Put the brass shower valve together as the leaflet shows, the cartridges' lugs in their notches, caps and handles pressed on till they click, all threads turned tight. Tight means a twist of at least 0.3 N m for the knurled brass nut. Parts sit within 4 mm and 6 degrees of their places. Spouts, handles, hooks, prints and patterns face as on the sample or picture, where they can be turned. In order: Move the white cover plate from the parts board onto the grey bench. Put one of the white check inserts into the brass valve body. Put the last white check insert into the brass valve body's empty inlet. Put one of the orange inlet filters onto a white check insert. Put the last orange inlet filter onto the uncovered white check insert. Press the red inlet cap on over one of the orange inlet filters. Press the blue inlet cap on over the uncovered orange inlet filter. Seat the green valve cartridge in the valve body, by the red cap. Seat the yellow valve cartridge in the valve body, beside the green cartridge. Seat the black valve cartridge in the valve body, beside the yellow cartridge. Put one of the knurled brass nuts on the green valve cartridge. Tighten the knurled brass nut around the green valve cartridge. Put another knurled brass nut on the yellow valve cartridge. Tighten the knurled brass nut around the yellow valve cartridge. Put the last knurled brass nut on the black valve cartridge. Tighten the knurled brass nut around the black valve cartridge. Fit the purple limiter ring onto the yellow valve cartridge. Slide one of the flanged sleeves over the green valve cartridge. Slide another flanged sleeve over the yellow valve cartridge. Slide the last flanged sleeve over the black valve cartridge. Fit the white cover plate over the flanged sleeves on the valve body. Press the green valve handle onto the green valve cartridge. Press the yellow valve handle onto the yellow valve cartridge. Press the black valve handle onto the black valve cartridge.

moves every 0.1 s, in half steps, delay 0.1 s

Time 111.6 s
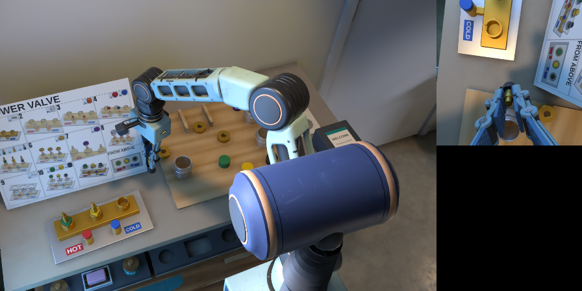C552 R464766431495600494425500567012e536662394

R429510421501474502500
R434516428501474502500
R460526454498480501500
R484530481498486501500
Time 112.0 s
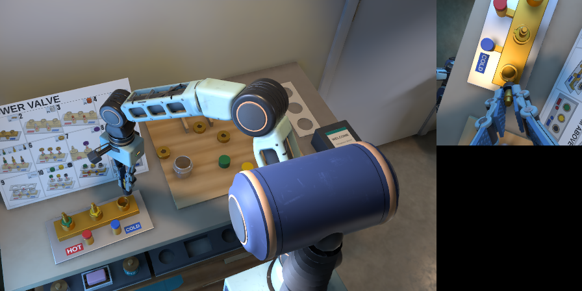C552 R449769415496600493414500551012e527664392

R497522497
hold
hold
hold
